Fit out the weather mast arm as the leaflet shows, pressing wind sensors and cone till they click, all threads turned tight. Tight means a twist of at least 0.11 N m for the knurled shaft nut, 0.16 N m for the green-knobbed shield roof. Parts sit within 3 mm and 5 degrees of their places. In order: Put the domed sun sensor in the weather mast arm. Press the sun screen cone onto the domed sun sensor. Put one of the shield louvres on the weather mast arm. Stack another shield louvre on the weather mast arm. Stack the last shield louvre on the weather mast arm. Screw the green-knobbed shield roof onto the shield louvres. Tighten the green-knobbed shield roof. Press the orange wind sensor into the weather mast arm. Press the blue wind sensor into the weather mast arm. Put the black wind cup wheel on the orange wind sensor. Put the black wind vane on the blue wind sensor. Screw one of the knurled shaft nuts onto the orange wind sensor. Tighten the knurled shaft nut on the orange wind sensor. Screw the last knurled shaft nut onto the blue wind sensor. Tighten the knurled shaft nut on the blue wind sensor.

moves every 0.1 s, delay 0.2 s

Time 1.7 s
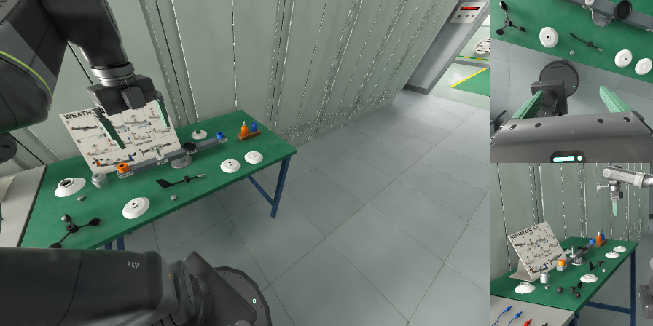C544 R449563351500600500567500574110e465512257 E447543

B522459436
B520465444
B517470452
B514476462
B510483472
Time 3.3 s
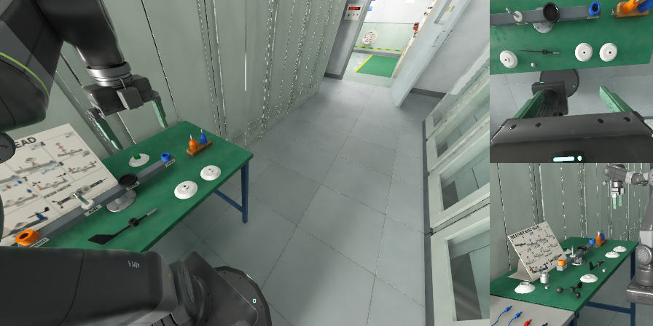C543 R432561340500600500560500580110e462510253 E447543

R455516482
R452518481
R452520481
R452520481
R452521481
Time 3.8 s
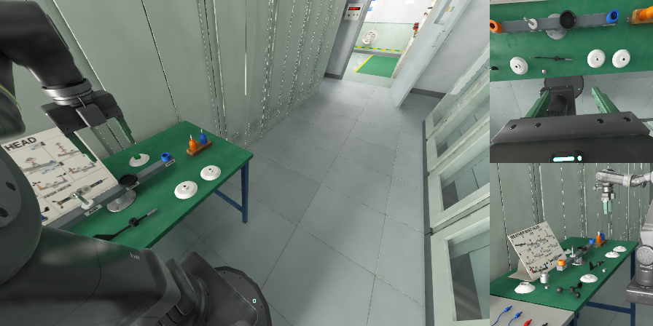C543 R409569331501600501560499580080e465509258 E447543

R452521481
R452522481
R452522481
R452523481
R453523481500501501500
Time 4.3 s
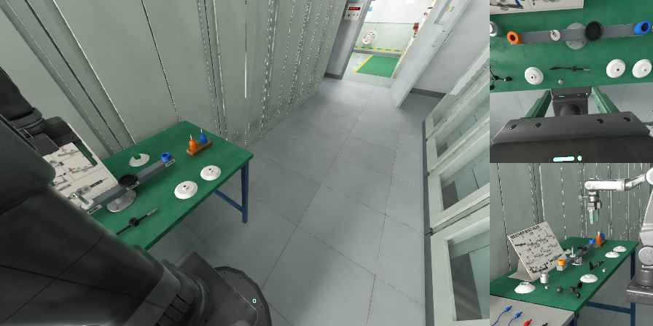C543 R384580321501600501560499580080e456508266 E447543

R453523482
R453523482
R453524482
R453524482
R453524482
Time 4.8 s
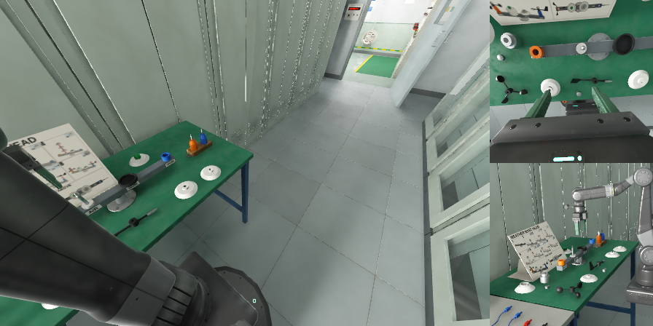C543 R361592312500600501561499579080e439510271 E447543

R454525482
R455525483
R454526483
R454526483
R455527483
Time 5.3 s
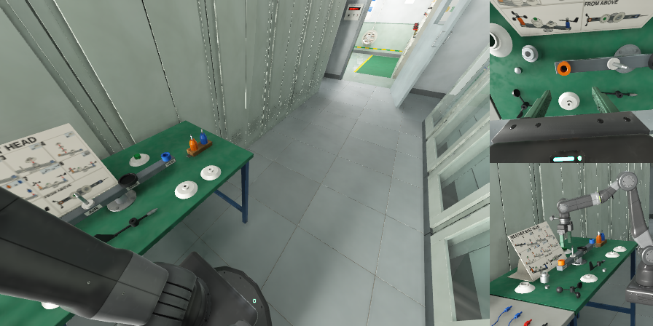C543 R337605303500600501561499579080e416516272 E447543

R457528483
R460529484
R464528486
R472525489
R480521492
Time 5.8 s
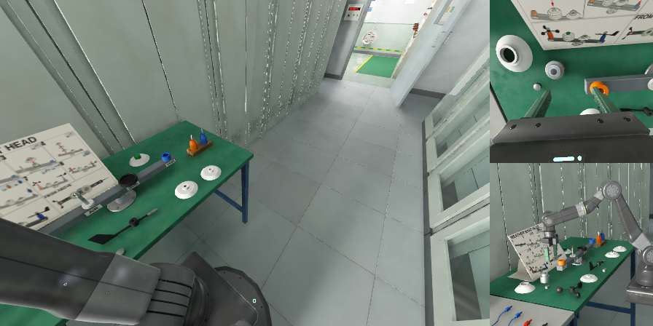C543 R312621293500600501561499579080e395527271 E447543

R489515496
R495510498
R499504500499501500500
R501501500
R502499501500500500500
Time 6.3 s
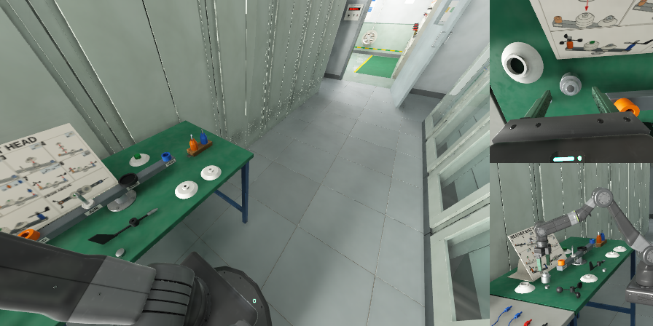C543 R306629290500600500561500579080e388532270 E447543

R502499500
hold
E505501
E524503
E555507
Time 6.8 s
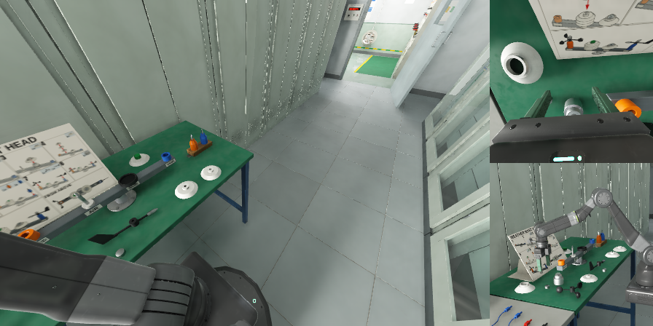C543 R306629290500600500561500579080e388532270 E447543

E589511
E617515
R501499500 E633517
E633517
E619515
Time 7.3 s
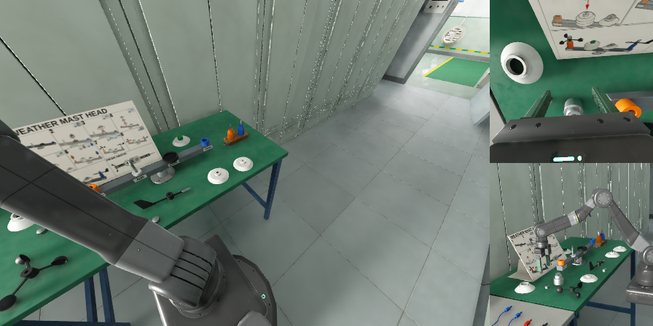C546 R322631330500600500578500563080e397534291 E473547

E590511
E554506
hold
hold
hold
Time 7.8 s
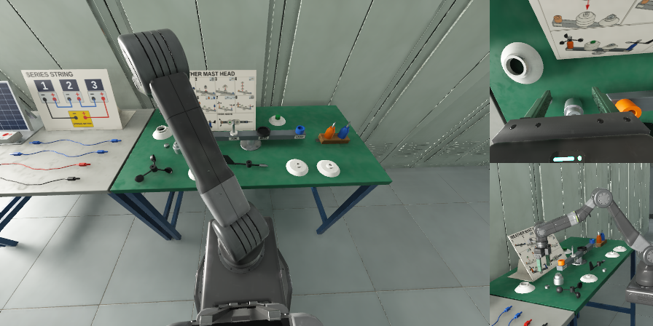C549 R420628420500600500600500505080e457531344 E499550

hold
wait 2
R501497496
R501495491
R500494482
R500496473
